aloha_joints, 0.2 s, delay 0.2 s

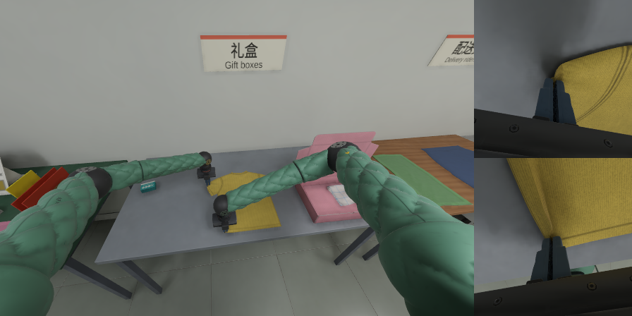R joints 77 24 -117 111 64 -65 93, 561 19 27, 0 0 -100, 6 -100 0, 2. L joints 70 27 -96 73 76 -70 53, 879 126 31, 0 0 -100, 6 -100 0, 3. Torso joints 847. Base. Camera 154 -7 818, 78 -6 -63, -8 -100 0
[1.221, 0.476, -1.678, 1.281, 1.329, -1.225, 0.928, 0.03, 1.338, 0.414, -2.045, 1.937, 1.115, -1.140, 1.618, 0.02, 0.847, 0.000, 0.000, 0.000]

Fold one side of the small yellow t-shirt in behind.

[1.211, 0.540, -1.673, 1.327, 1.321, -1.217, 0.911, 0.04, 1.323, 0.345, -2.035, 1.914, 1.115, -1.158, 1.663, 0.04, 0.849, 0.000, 0.000, -0.001]
